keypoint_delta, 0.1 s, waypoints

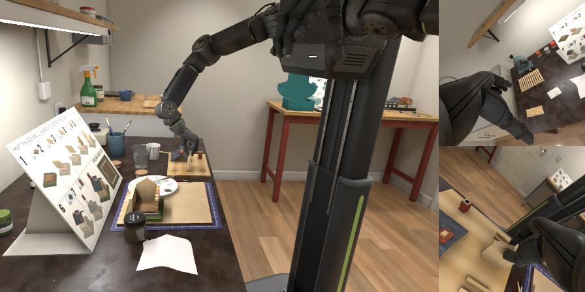R -90 402 1119, 0 100 0, 99 0 13, 0, tips 13 32 104, 13 49 106, 6 37 57, -8 34 51, -18 33 46. L 119 -9 409, 0 100 0, 92 0 39, 81, tips 13 10 103, 18 -89 104, 3 -90 105, -11 -90 102, -24 -88 86. Base. Camera 478, 2 31 95, 100 -7 0

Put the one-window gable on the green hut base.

R500442500499499499499499499t500506498i501493498m500500500r500501499l500501500 L500500500500500500500500500 B500500500
